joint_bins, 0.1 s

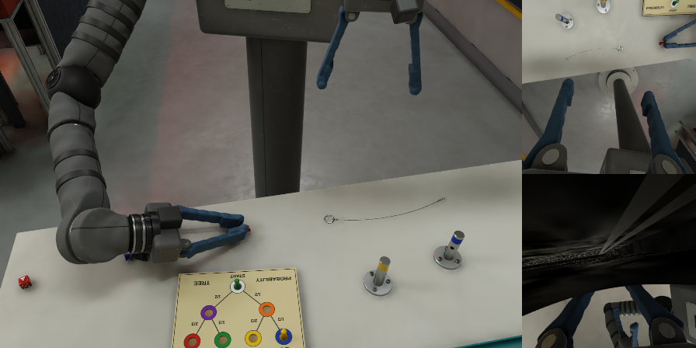R joints 53 21 -64 62 -88 102 -127, 489 20 18, -50 79 -36, -85 -53 0, 7. L joints 96 53 -68 130 -122 138 -148, 358 212 265, 0 0 -100, 6 -100 0, 124. Camera 931 179 634, -68 -17 -72, -21 98 -3

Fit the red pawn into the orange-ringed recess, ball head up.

129 129 129 132 128 128 132 15 128 128 128 128 128 128 128 255
